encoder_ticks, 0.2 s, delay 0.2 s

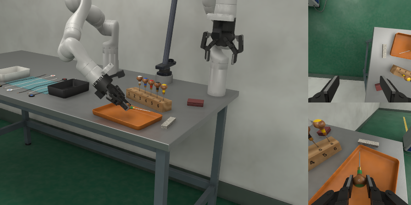R joints 13 68 -15 59 -39 62 113, 590 90 58, -25 69 -68, 94 34 0, 30. L joints 18 35 59 77 -30 84 -140, 543 457 283, 0 0 -100, 0 -100 0, 85. Camera 1684 750 512, -85 -41 -33, -44 90 4
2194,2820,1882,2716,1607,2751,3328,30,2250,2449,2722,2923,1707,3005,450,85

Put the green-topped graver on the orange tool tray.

2192,2847,1877,2714,1607,2733,3346,0,2250,2449,2722,2923,1707,3005,450,85
